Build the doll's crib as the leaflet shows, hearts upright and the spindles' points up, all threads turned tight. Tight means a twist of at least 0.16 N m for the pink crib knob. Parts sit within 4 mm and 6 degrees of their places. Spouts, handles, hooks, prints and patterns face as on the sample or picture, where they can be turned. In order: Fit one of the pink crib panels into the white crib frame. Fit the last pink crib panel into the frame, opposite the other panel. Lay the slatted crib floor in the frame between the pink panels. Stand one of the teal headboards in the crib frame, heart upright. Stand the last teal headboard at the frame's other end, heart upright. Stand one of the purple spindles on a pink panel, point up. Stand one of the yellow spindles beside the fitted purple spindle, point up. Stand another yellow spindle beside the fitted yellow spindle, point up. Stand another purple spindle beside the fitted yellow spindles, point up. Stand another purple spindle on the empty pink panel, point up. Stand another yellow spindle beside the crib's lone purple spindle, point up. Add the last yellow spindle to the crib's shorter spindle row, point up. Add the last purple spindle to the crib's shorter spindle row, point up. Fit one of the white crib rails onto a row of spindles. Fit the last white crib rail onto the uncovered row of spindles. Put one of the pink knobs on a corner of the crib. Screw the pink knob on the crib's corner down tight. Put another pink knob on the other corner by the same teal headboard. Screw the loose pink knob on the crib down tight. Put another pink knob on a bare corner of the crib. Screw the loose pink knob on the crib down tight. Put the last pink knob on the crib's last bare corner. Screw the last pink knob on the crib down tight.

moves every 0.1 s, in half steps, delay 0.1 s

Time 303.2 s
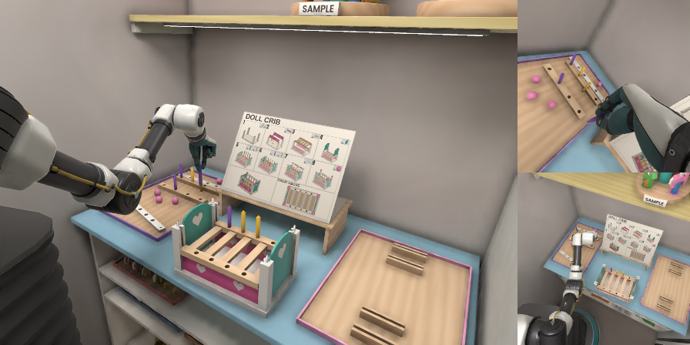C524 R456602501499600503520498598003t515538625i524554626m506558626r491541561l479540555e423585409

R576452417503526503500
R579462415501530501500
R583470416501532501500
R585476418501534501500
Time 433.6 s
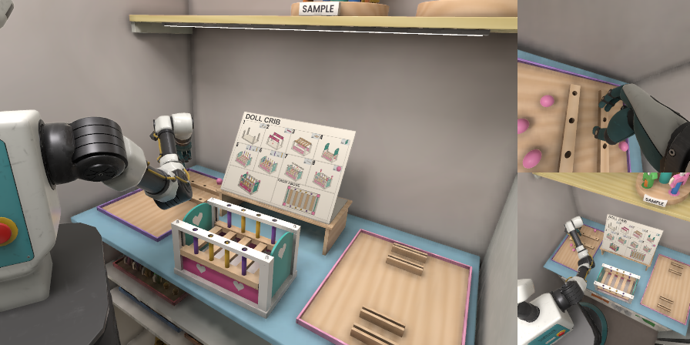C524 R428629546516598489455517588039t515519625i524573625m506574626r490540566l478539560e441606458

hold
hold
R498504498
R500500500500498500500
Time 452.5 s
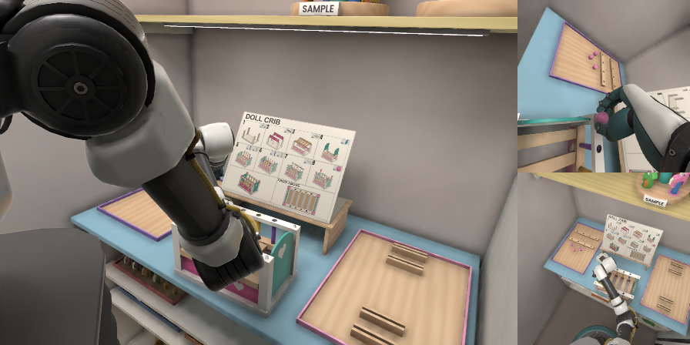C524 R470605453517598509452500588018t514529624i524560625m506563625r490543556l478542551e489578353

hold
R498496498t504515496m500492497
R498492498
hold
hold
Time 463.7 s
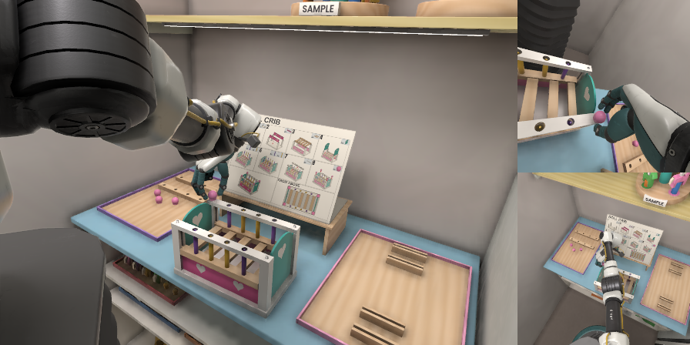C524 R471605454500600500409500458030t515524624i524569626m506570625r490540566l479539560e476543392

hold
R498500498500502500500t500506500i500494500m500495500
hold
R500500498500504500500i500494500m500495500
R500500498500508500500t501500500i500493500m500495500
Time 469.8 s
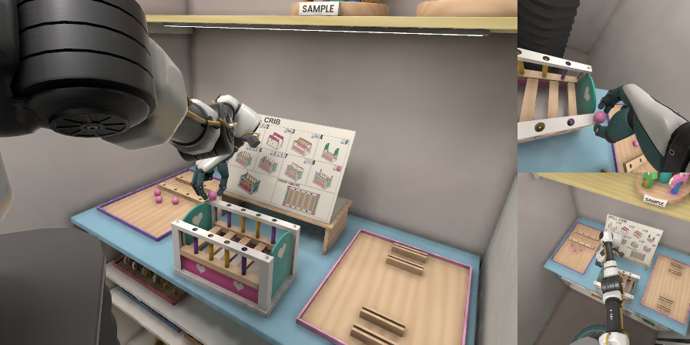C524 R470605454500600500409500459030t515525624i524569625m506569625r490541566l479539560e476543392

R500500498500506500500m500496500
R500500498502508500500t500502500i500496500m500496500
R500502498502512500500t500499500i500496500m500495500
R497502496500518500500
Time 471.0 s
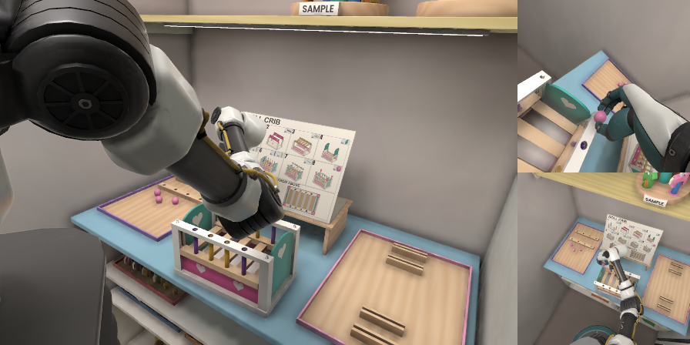C524 R471605454500600499419501558019t514530624i524564625m507563625r490540561l479539555e498567364

R496500499502606500500t503512497r500500497l500500498
R496500499500606500500
R496500499500608500500r499501497l500500498
R498502498500612500500
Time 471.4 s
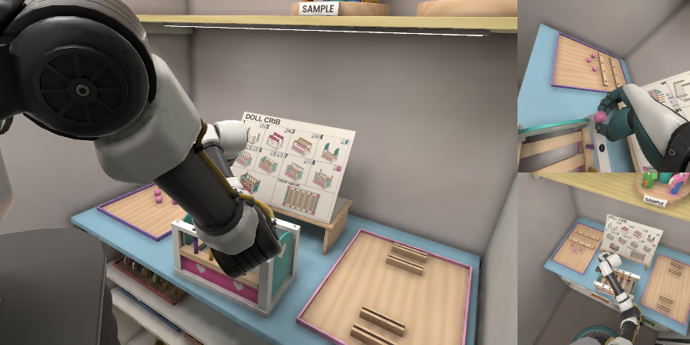C524 R471605454499600500476500597019t514529624i524564625m507563625r490541558l479539553e492576354

R496500501500614498500
R496500501500612498500t504512497r500501499l500501499
R496500501499610496500
R496500501500610498500
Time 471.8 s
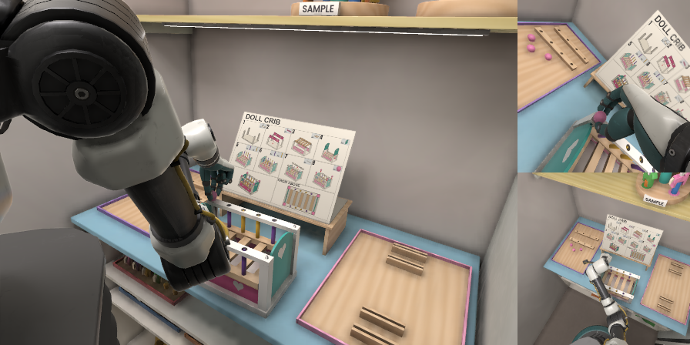C524 R471605454499600500549500587019t515529624i523563625m507562625r490542557l479540552e472580356

R496500501498612498500r500501499l500501499
R496500501498614498500
R496500501498610498500
R496498501499586496500
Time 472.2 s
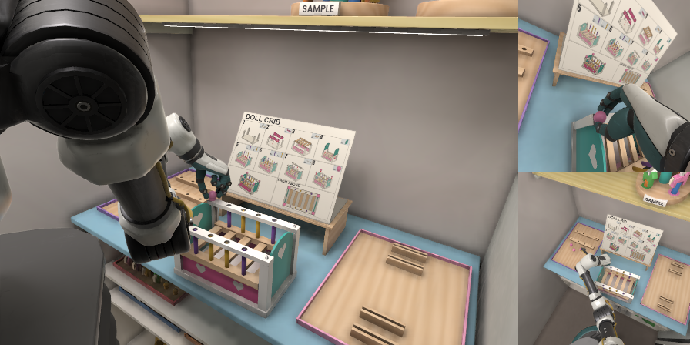C524 R471605453499600501595501531019t515529624i523563625m507562625r490542556l478541551e457574367

R496498501499546496500
hold
hold
Rm499495498l500501500
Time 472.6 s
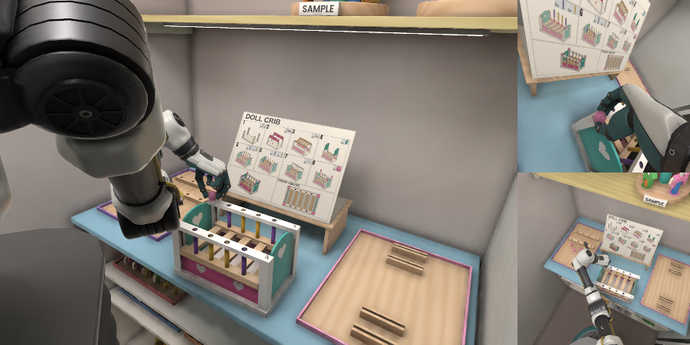C524 R471605453500600501599500511019t514529624i523563625m507562625r490542556l478541551e455570371

R496500501498496500500t502506499i500498499m500498499
R496500501498492500500t500499500i500501500m500501500l500499500
R496500501498488500500t500497500i500502500m501502500l500499500
R496500501500480500500t500495500i500504500m500504500
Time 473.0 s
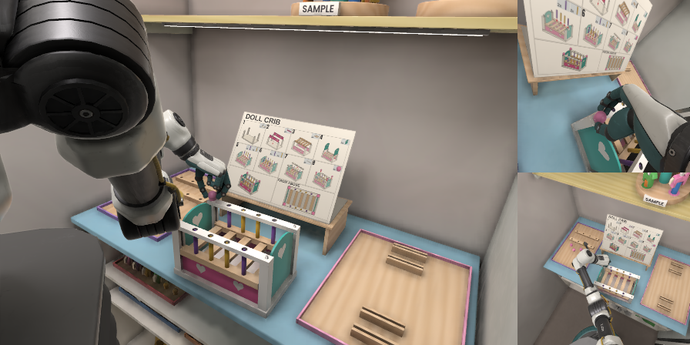C524 R471605454500600500599500516022t514527624i524565625m506564625r490543556l478541551e455571370

R498502500500448500500i500504500m500504500
R498502500500414500500t500498500
R500502498500394498500
R499500496500388498500m500502500r500500503l500500503
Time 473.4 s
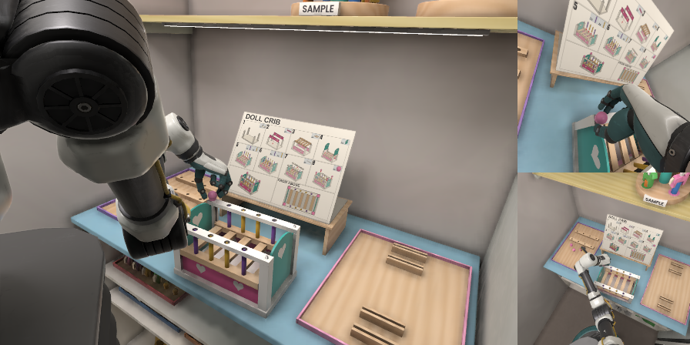C524 R471605454500600500580500560029t514524624i524569625m506568625r490543556l478541551e462577362

R500500498500388500500r500499504l501499503
R498500498500388500500t501500500r500498507l501498506
R498500498500390500500r500499504l501500504
R498502498500390502500r500500504l500500503
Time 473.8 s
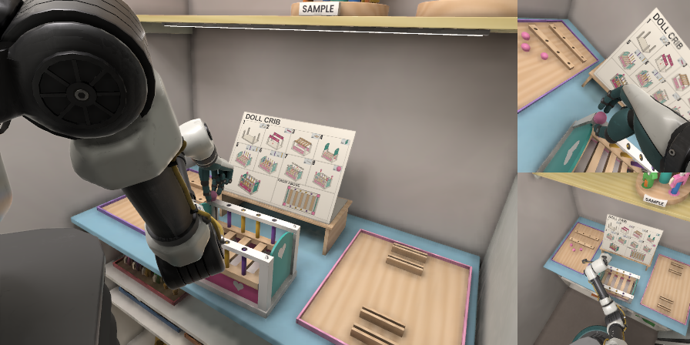C524 R471605454501600500518500598030t515524624i524569625m506569625r490541562l478539556e479580354

R500500498500390502500r500500502l500500502
R500500498500390502500r500500502l500500502
R500500498500390502500r500500502
R498500500498392502500r500500502l501500501
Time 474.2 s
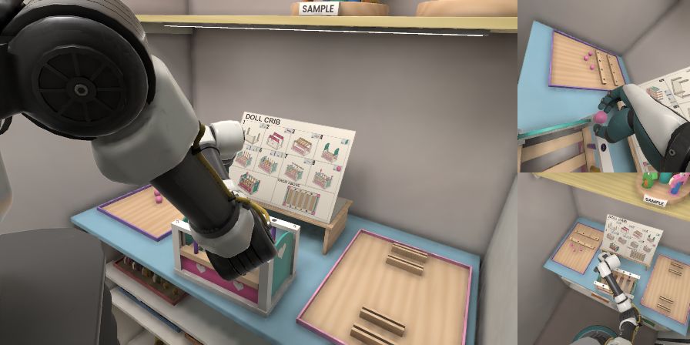C524 R470605454501600500447500585030t515524624i524569625m506569625r490541565l478540559e497573357

R500500500498394500500r500499501
R498500502498394502500r500499501
R500500500500394502500
R498500500500398502500
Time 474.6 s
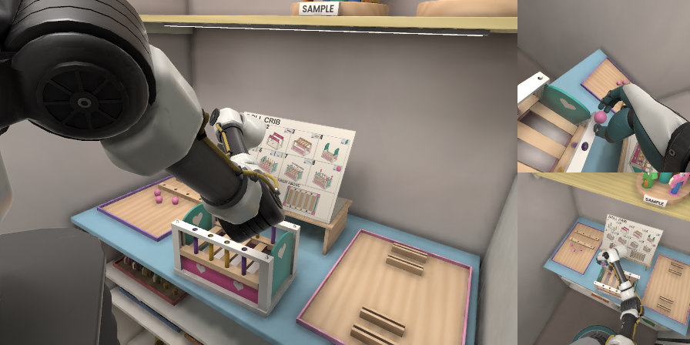C524 R471605454500600500405500530030t515524624i524569625m506569625r490540566l479540559e495563371

R498500498500410500500
R496498499500428500500
R498500498500444500500
R500500498500450498500
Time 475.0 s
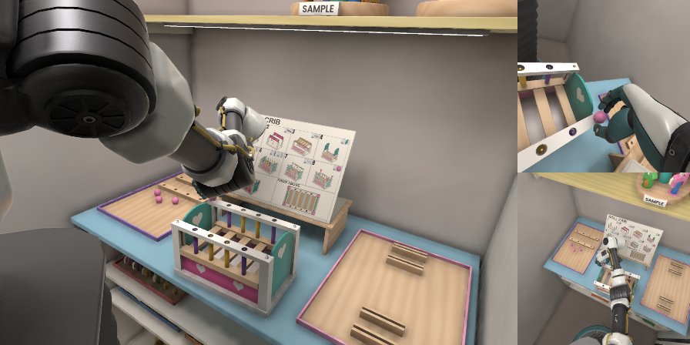C524 R470605454500600500402500479030t515524624i524569625m506569625r490540566l479540559e483552385

R500500498500456498500
R497498496500470500500
R497500496
hold
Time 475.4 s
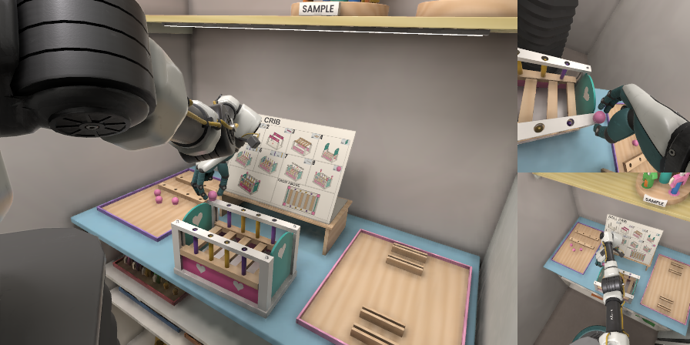C524 R470605454499600500409499458030t515524624i524569625m506569625r490540566l479540559e476543392

hold
Rt500501500i500499500m500499500
R498500498500502498500t500505500i500495500m500495500
R500500498500504498500
R500500498500506500500i500495500m500495500
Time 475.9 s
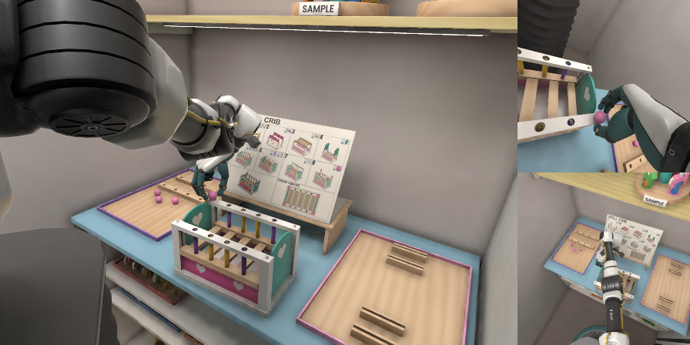C524 R470605454500600500409500459025t515526624i524566625m506567625r490540566l479540559e476543392

R499500496500506500500t500499500i500495500m500495500
R500500498502510500500i500500499m500495500
R500502498502518500500t500501500i500499500m500499500
R502502498500538500500t501508498i499498499m500499499r500500499
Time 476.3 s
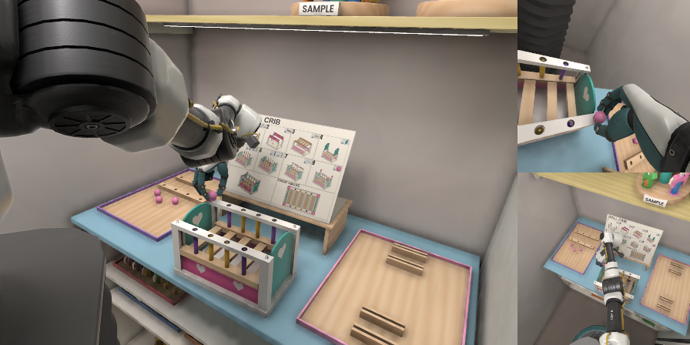C524 R470605454500600500407500464022t515526624i524564625m507562626r490540566l479540559e479548389

R500502498500556500500t501512498i499494499m500496498r500500497l500500498
R499502496500568500500t501514497i499492498m499494497
R499502496500582500500t502512497r500500497l501500497
R497502496500596500500t502512497i499491498m499493497r500500497
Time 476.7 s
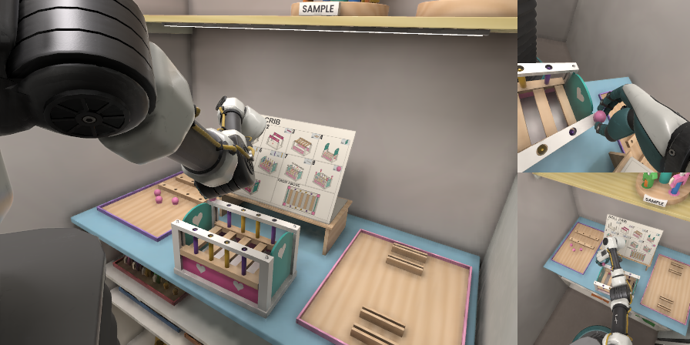C524 R471605454501600500400501501019t514529624i524563625m506562625r490540564l479540557e490560377

R498502498502606502500r500500497l501501498
R497502496502608502500r500500497l500500498
R497502496502606502500
R498502498500606500500m500494498r500500497l500500498
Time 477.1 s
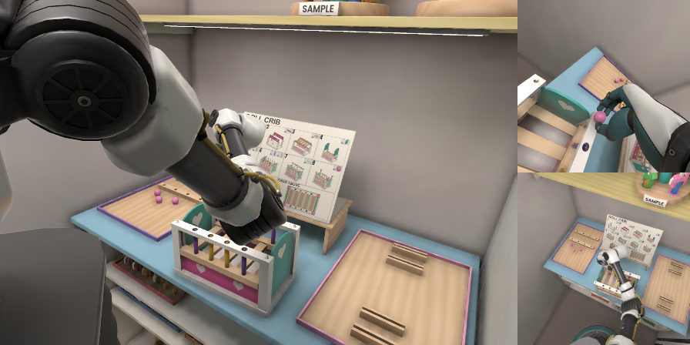C524 R471605454500600500424501565018t513529624i524563626m506562625r491540560l479540555e499569360

R498502498500608500500
R496502499500608500500
R496502499502610500500t504513497r499501498l500501498
R496502499502614498500
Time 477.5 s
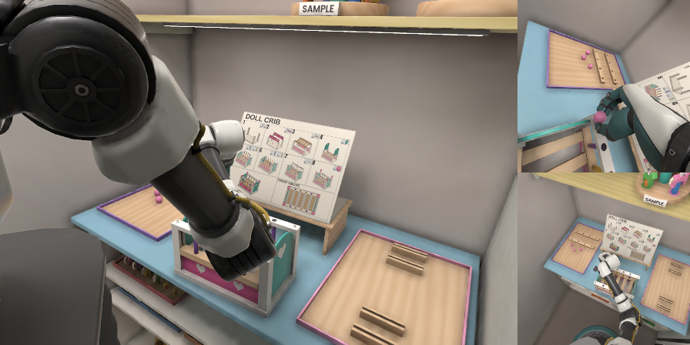C524 R471605454499600499485500599018t513529624i524562626m506562625r491540558l479540553e487578354

R496502499500612498500
R496502501500612498500t505513497r500502499l500501499
R496502501500612498500
R496502501500612498500
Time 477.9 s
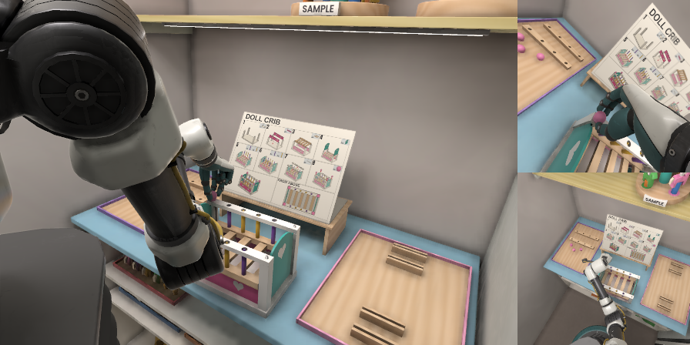C524 R471605454499600500556500583018t513529624i524562626m506561625r490541556l478542551e467580358

R496502501498612498500
R494502501498612498500
R494500501500586498500
R494500501500544498500
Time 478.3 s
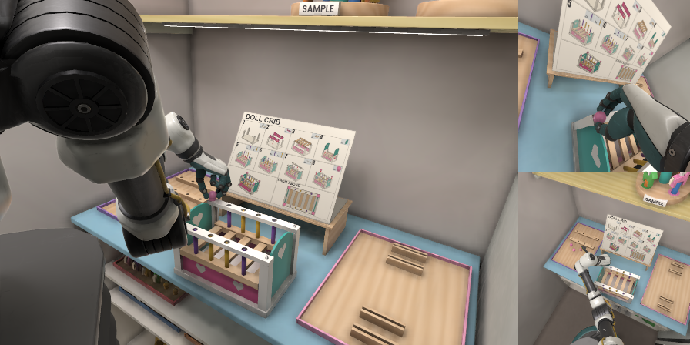C524 R471605454499600500597501523018t514529624i524562626m506561625r490542556l478542551e455571370

R496500501500514498500
hold
hold
R496500503500496500500t504509498i499494498m500497499
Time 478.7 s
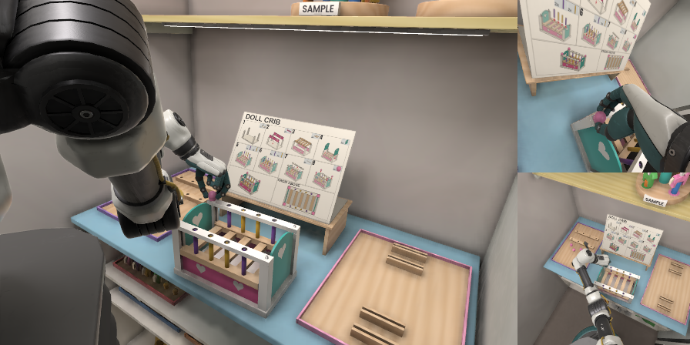C524 R471605453500600500599500511018t514529625i524562626m506561625r490542556l478542551e455570371

R496502503500494500500t501503500i500498500m500499500
R496502501500488500500t500499500i500501500m500501500
R496502501500478500500t500497500i500504500m500503500
R496504501500446500500t501495500i500507500m500506500
